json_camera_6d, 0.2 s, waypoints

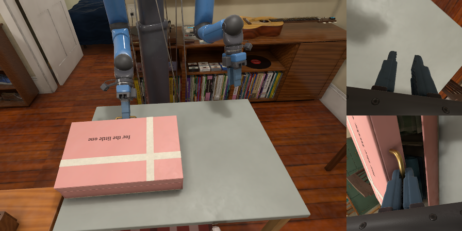R -189 7 796, 6 100 -6, -5 6 100, 7. L 261 -140 839, 16 90 40, 36 33 -87, 26. Base. Camera 662, -2 -74 -68
{"right": {"position": [-0.189, 0.007, 0.796], "rotation": [-0.997, 0.062, -0.052, -0.048, 0.064, 0.997], "gripper": 0.007}, "left": {"position": [0.261, -0.140, 0.839], "rotation": [0.919, -0.282, 0.276, 0.362, 0.325, -0.874], "gripper": 0.026}, "base": [0.000, 0.000, 0.000]}

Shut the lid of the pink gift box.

{"right": {"position": [-0.190, 0.014, 0.807], "rotation": [-0.997, 0.062, -0.048, -0.044, 0.061, 0.997], "gripper": 0.006}, "left": {"position": [0.261, -0.140, 0.839], "rotation": [0.919, -0.282, 0.276, 0.362, 0.326, -0.874], "gripper": 0.026}, "base": [0.000, 0.000, 0.000]}
